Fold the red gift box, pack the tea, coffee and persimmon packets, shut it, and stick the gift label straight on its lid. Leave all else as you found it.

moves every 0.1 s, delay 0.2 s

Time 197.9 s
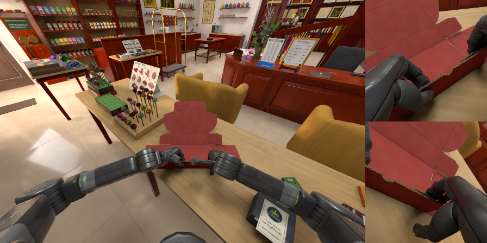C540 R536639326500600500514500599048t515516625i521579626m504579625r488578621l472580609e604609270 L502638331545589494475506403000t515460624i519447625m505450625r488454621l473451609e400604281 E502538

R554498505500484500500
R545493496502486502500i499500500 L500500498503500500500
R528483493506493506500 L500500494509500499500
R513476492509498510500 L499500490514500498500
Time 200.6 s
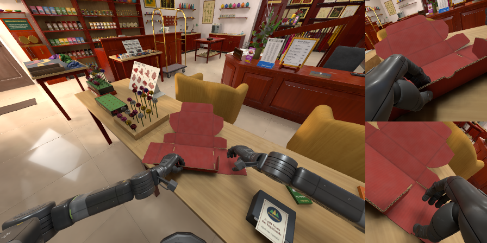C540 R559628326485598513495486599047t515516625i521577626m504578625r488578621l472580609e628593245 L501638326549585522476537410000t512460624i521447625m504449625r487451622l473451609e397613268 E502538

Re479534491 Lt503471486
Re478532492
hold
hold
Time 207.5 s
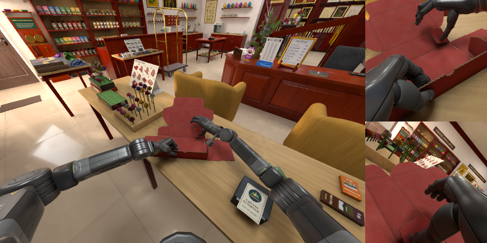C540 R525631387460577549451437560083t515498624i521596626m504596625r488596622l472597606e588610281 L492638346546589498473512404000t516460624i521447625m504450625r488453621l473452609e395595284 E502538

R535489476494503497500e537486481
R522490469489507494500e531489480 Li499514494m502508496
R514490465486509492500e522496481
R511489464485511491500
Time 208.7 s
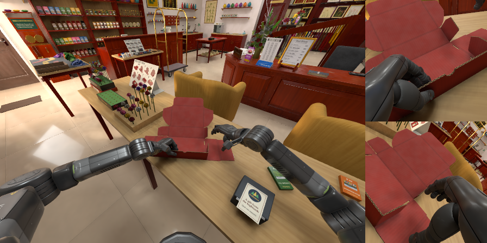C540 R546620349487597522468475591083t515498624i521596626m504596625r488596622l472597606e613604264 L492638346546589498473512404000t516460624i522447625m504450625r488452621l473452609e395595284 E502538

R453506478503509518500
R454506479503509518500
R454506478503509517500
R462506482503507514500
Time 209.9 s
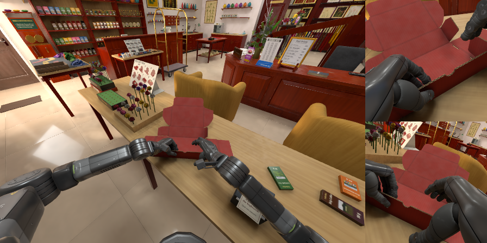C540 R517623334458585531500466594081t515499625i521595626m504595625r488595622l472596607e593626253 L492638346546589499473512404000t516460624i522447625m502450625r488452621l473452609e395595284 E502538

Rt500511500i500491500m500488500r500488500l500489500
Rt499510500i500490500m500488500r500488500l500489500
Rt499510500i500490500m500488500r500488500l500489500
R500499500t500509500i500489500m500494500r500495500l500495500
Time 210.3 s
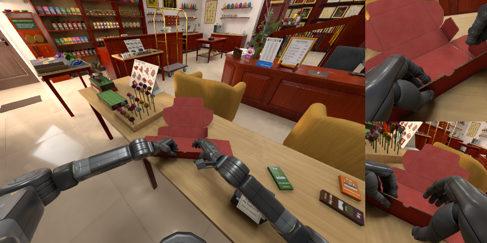C540 R517623334458585531500466594053t516513625i521583626m504579626r488579622l472581609e593626253 L492638346546589499473512404000t516460624i522447625m502450625r488452621l473452609e395595284 E502538

Rt500508500m500496500r500496500l500496500
Rt500503500i500494500
Rt500501499i500496499m500498499 Lt498472486i498515493m503510494
Rt500501500i500499500m500499500
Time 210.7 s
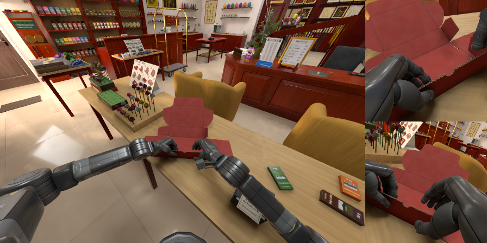C540 R517623334459585531500466594032t515523625i521571626m504570626r488571622l472572609e593626253 L492638346546589499473512404000t516460624i522447625m502450625r488452621l473452609e395595284 E502538

hold
Ri500501500
hold
Lm500509495
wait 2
R500500501
R501504504498498500500
R501509508496497501500
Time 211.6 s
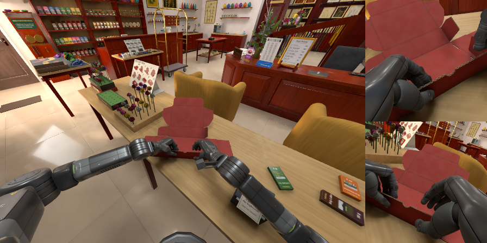C540 R517623334459585531500466594029t515524625i521569625m504569626r488569622l472571609e593626253 L492638346546589499474512404000t516460624i524447625m504450625r488452621l473452609e395595284 E502538

R502513511494496501500
R502513511494496501500
R503513511494495500500
R502513511494495501500
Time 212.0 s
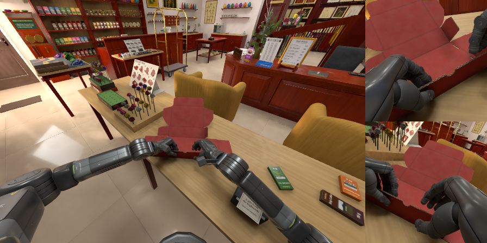C540 R517626337457586526497470595029t515524625i521569625m504569626r488569622l472571609e594625255 L492639346546589499474512404000t516460624i524447625m504450625r488452621l473452609e395595284 E502538

R502513511494496501500
R502512511495496501500
R502513511494496500500
R502513511494496500500
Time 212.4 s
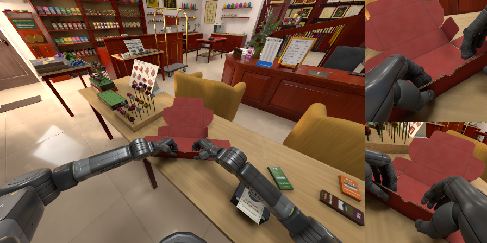C540 R518632341455588516491478597029t515524625i521569625m504569626r488569622l472571609e596622258 L492639346546589499474512404000t516460624i524447625m504450625r488452621l473452609e395595284 E502538

R501508507496497501500 Lt498472486i496516493
R501503503
hold
hold
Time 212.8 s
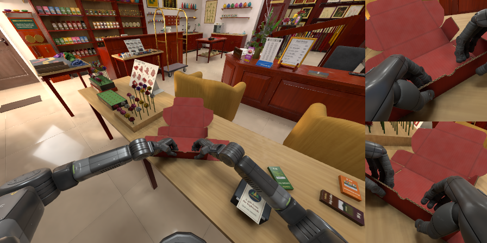C540 R518636344453588507486485598029t515524625i521569625m504569626r488569622l472571609e596620262 L492639346546589498474512404000t516460624i524447625m504450625r488452621l473452609e395595284 E502538

hold
R500499500
hold
hold
Lt498471486i496517492
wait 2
R500500500
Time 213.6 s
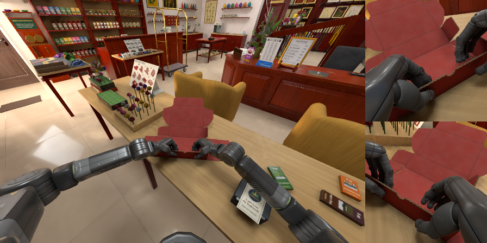C540 R518637344453588507486485598029t515524625i521569625m504569626r488569622l472571609e597620262 L492638346546589498474512404000t516460624i522447625m504450625r488452621l473452609e395595284 E502538

hold
Rt500506500i500495500m500494500r500495500l500495500
hold
Rt500506500i500495500m500494500r500495500l501494500
Rt500505500i500495500m500494500r500495500l501494500
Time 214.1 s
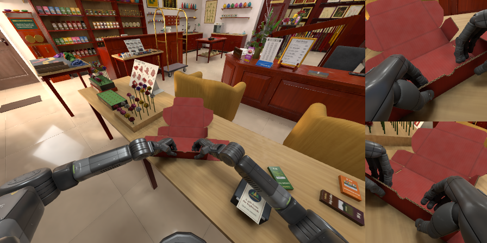C540 R518637344453588507486485598024t515527625i521567626m504566626r488567622l472569609e597620262 L492638346546589498473512404000t515460624i517448624m504450625r488452621l473452609e395595284 E502538

Rt500505500i500495500m500494500r500495500l500494500 Lt498472486i503517492r500502499
Rt500505500i500494500m500494500r500495500l500494500
Rt500505500i500494500m500494500r500495500l500494500
Rt500505500i500494500m500494500r500495500l500494500
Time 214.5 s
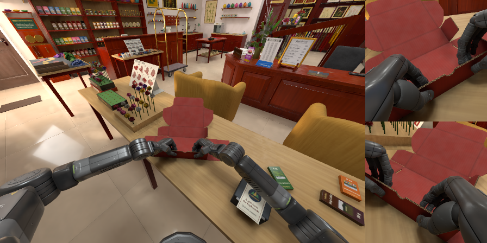C540 R518637344453588507486485598011t515534625i521560626m504558626r488561622l472561609e597620262 L492638346546589498473512404000t515460624i518448625m504450625r488452621l473452609e395595284 E502538

Rt500501500i500494500m500494500r500495500l500494500
Rt500504498i500497499m500499499r500493500l500494500
R504499500500498499500t501514495i500495497m500498498r500493500 L503500498500499500500
R512498501500495499500t502523491i499491495m500497497 L511494496502499499500
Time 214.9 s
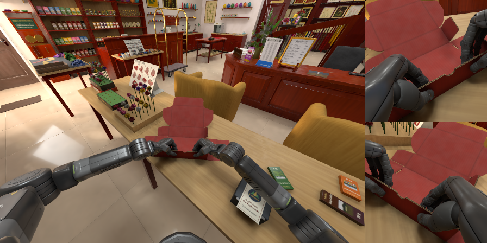C540 R518637344453588507486485598002t515536625i521554626m504551626r488555622l472554610e597620262 L492638346546589499473512404000t516460624i518447625m504450625r487452621l473452609e395595284 E502538

R520497502500493500500t502525489i499487494m501495497 L520491493503498499500
R524499501500492501500t502524489i499485493m501494497 L524493492502496499500
R521501500500493500500t502526487i499483492m501492496 L521497493501495500500t497472486i501518491r500500501
R511501500500495500500t503528486i498481492r500499499e512490500 L511498496501496500500
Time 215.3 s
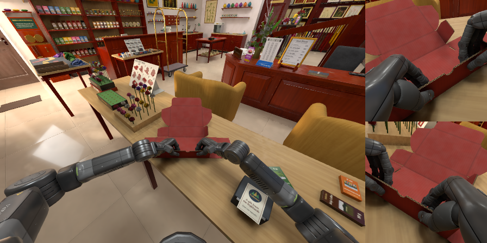C540 R523636344453588504479485597000t516541623i521555625m504552624r488549622l472551610e601617261 L497637345547588501475514404000t515460624i518447625m504450625r488453620l473452609e397597284 E502538

Ri496482492
L500498499500500499500t496472486i498516492r501503498
Rt501529486m500492496
R499500499 Li497515493
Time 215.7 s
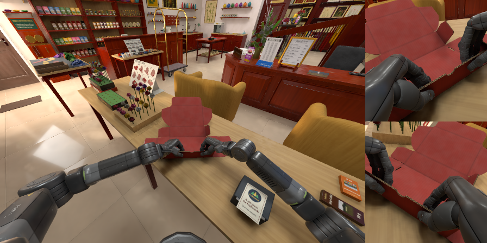C540 R527636345453588501474485595000t517541624i516553625m505551624r488549622l472551610e606613261 L501637344546588504480515403000t516460624i522447625m504450625r488453621l473452609e401601285 E502538

Lt496471485i494513494m500508496r500501499
L501499498t497481493i495508497m500504498
Ri503483492r501496498 Lt500497499i500502499m500501499r500501500
Lt501501500i503500500m501500500r500499500l500499500
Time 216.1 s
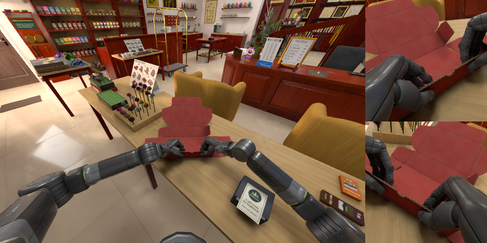C540 R527637345453588501474485595000t517541624i517553625m504551624r488549621l472551610e606613261 L501637344547588504480515403000t515461624i523446625m503450625r488453620l473452609e401601285 E502538

Rt500528486 Lt501502500i503499500m500499500l500498500
Lt500501500i502499500m500498500r500497500l500497500
Lt501501499i501498499m500497499r500497500l500497500
Ri499484492m500492495r500498499 Lt500506499i500493499m501489500r500486501l500488500
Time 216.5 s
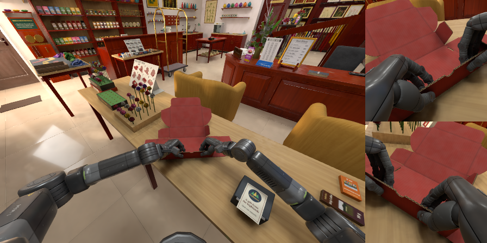C540 R527637345453588501474485595000t518541624i521553625m504551624r488548621l472551610e606613261 L501637344547588504480515403002t516464624i526445626m504449625r488452620l473450609e401601285 E502538

Lt499513500i496486500m500488500r500482501l499485501
Lt499516501i496483501m500485501r500479501l500480500
Rt496530485i493487494m501494497 Lt499515501i497484501m500483501l500485501
Lt500509500i498491500m500486501r500489500l500488500
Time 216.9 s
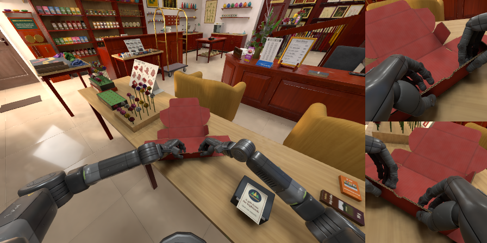C540 R527637345453588501474485595000t519539624i528552624m503550623r488548621l472551610e606613261 L501637344547588504480515403021t516473624i525435625m504438624r488437621l473437609e401601285 E502538

Li498496500r500493500l500492500
Ri496485493m502492495r501495498 Ll500495499
hold
hold
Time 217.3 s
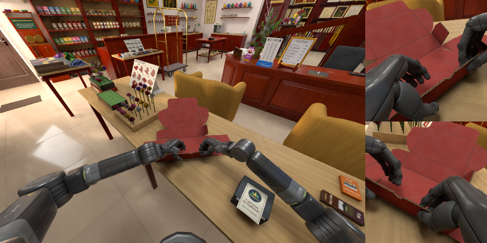C540 R527637345453588501473485595000t517540624i522553625m503551624r487549622l472551610e606613261 L501637344547588504480515403046t515484624i522423625m504423626r488423621l473422610e401601285 E502538

hold
L499495500
Rt499528486i501484493r502494497 L496483502500501500500e495487505
L494471505500502500500e492480508
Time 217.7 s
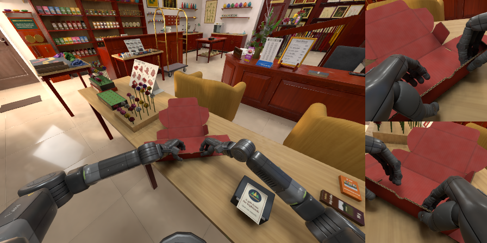C540 R527637345453588501473485595000t516540624i518553624m506551624r487549622l472551610e606613261 L501637344547588504480515403047t515484624i521423626m504422626r488422621l473420609e401601285 E502538

L492466506e491477509
L489469504501501503500
L480475502502500509500
L473482499503498514500
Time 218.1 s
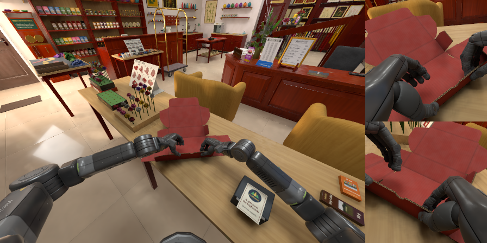C540 R527637345453588501473485595000t515540624i517552624m506551624r488549621l472551610e606613261 L498627346547588503478515404047t515484624i521423626m504422626r488422621l473420609e399595287 E502538

L468489497503497517500
L468493495503497518500
L468494495503497519500
Ri503484492m499491496r500495497 L466496494503497518500
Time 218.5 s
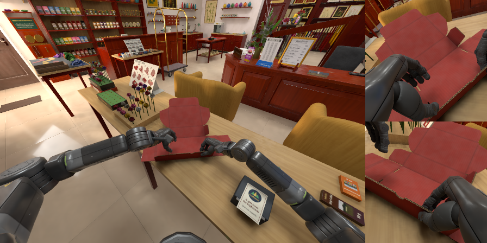C540 R527637345453588501474485595000t515540624i517552624m506551624r488549621l472551610e606613261 L487621346530595508478515404047t515484624i521423626m504422626r488422621l473420609e395588288 E502538

L462501491502499516500
L457508488500503513500e475486480
L454515484497507508500e469485470
L453520482495509504500e466485462
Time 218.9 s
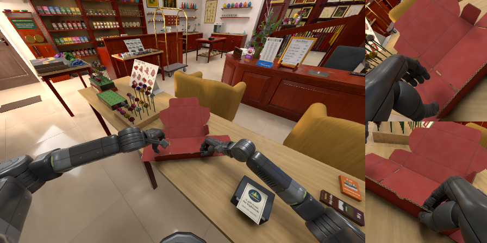C540 R527637345453588501473485595000t515540624i517552624m504551624r487548621l472551610e606613261 L472621343507599512477513404047t515484624i521423626m504422626r488422621l473420609e390583286 E502538

L454523480494510502500
L460519483495508501500
L477511490
L493503496499502500500
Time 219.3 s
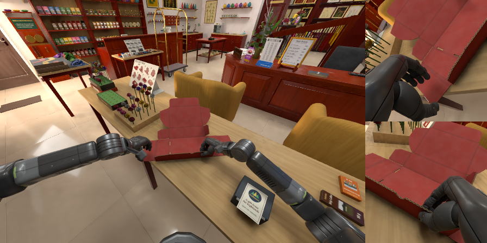C540 R527637345453588501473485595000t514540624i517552624m503551624r487548621l472551610e606613261 L454629337501600505465505407047t515484624i521423626m504422626r488422621l473420609e378577273 E502538

hold
Rt499529486i503483492m501492496
hold
hold
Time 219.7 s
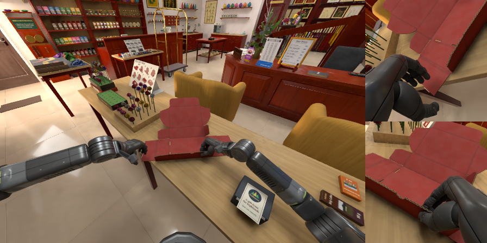C540 R527637345453588501473485595000t514540624i517552624m503551624r487548621l472551610e606613261 L450631335502600504462504408047t515484624i521423626m504422626r488422621l473420609e374575268 E502538

Ri501485493r501496498 L501498500
L502498499
hold
Ri503483492
hold
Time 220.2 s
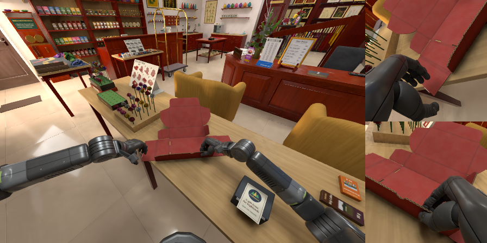C540 R527637345453588501474485595000t514540624i517552624m503551624r487548621l472551610e606613261 L451631335502600504462504408047t515484624i521423626m504422626r488422621l473420609e374575268 E502538

hold
Ri502484493
L501499500e502510498
Le503519495
Rt499529486i503483492 Le504523494
Le505524493
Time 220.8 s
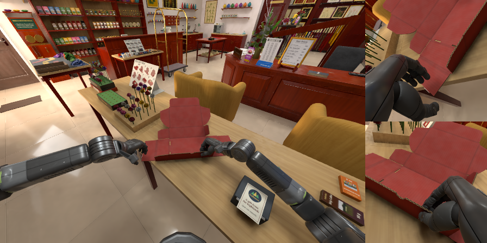C540 R527637345453588501474485595000t514540624i517552624m503551624r487548621l472551610e606613261 L451630335502600504462504408047t515484624i521423626m504422626r488422621l473420609e374576268 E502538

Le507526493
Ri501485493 Le508527493
Le510528493
Rt498529485i500487494 Le513530493
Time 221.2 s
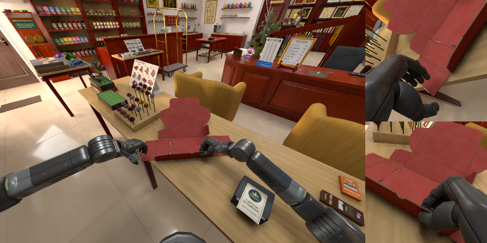C540 R527637345453588501474485595000t514540624i519553625m503551624r487548621l472551610e606613261 L451631335502600503462504408047t515484624i521423626m504422626r488422621l473420609e376586265 E502538

Ri498491496 Le514531492
Le517532492
Le520533492
Ri498489495 Le523533493
